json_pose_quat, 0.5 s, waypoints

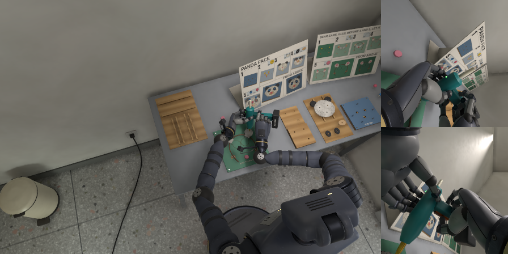R 552 -299 136, 65 -65 -39, 44 -10 89, 21, tips 17 22 107, 17 71 108, 6 45 63, -10 43 56, -22 42 51. L 585 -252 133, -21 -98 4, -86 20 46, 35, tips 15 -24 124, 22 -74 126, 4 -75 125, -13 -76 121, -27 -71 108. Base. Camera 181 314 1440, 35 -19 -92, -50 -87 -1
{"right": {"position": [0.552, -0.299, 0.136], "rotation": [0.530, 0.727, 0.411, 0.147], "gripper": 0.021, "thumb": [0.017, 0.022, 0.107], "index": [0.017, 0.071, 0.108], "middle": [0.006, 0.045, 0.063], "ring": [-0.010, 0.043, 0.056], "little": [-0.022, 0.042, 0.051]}, "left": {"position": [0.585, -0.252, 0.133], "rotation": [0.652, 0.553, -0.419, 0.307], "gripper": 0.035, "thumb": [0.015, -0.024, 0.124], "index": [0.022, -0.074, 0.126], "middle": [0.004, -0.075, 0.125], "ring": [-0.013, -0.076, 0.121], "little": [-0.027, -0.071, 0.108]}, "base": [0.000, 0.000, 0.000]}

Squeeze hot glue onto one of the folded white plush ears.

{"right": {"position": [0.558, -0.291, 0.136], "rotation": [0.531, 0.725, 0.414, 0.147], "gripper": 0.006, "thumb": [0.017, 0.030, 0.104], "index": [0.018, 0.062, 0.104], "middle": [0.006, 0.044, 0.063], "little": [-0.021, 0.041, 0.051]}, "left": {"position": [0.592, -0.247, 0.135], "rotation": [0.653, 0.554, -0.416, 0.307], "gripper": 0.021, "thumb": [0.022, -0.065, 0.106], "index": [0.020, -0.050, 0.119], "middle": [0.004, -0.065, 0.123], "ring": [-0.013, -0.072, 0.121], "little": [-0.027, -0.069, 0.109]}, "base": [0.000, 0.000, -0.001]}
